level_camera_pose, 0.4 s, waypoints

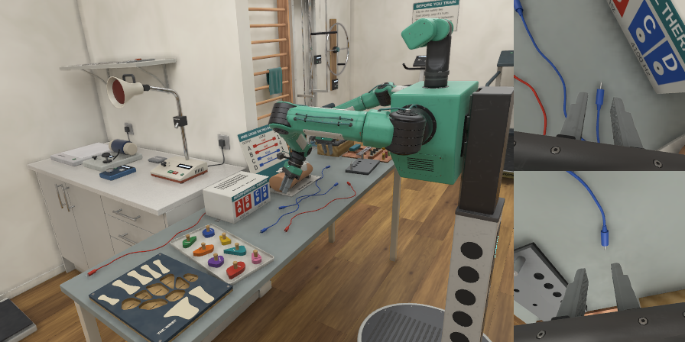R 368 639 2029, 22 96 20, -71 2 70, 28. L 72 648 1533, -45 88 -14, -27 2 96, 28. Base. Camera 747, -3 34 94, 100 8 0
R592660757522596520429502570028 L518662633455588486473502596028 B500500500

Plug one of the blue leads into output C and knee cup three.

R591670761523595520438499578028 L518671635453587484467500594028
